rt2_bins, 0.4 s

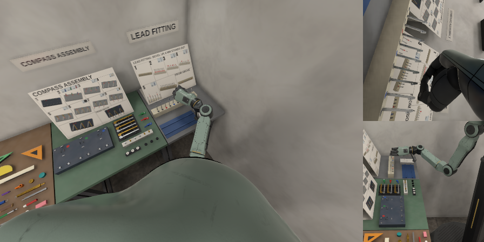R 732 186 920, 91 33 -27, -24 92 31, 0, tips 22 50 129, 26 62 130, 8 53 81, -14 50 73. Base. Head 14 56. Camera 99 17 1531, 54 14 -83, 25 -97 0

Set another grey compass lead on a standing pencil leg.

0 130 131 125 97 184 125 255 128 128 128 128 127 128 128 128 127 128 129 127 128 128 128 128 128
